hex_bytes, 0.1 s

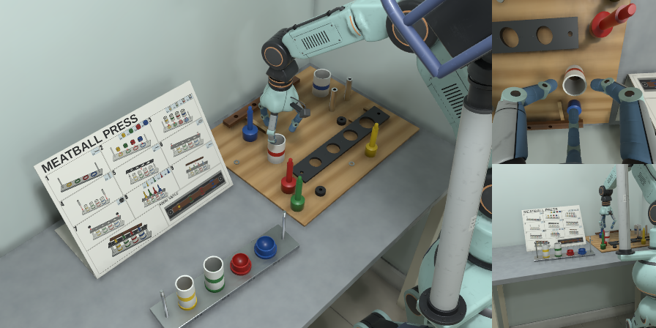R 78 1014 1086, -1 100 0, -98 -1 -18, 59, tips 0 -38 146, 33 19 147, -33 18 147. Base. Camera 1128, 0 73 69, 100 0 0

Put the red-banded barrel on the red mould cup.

800805879800800800946800800800800800800800800800800800800
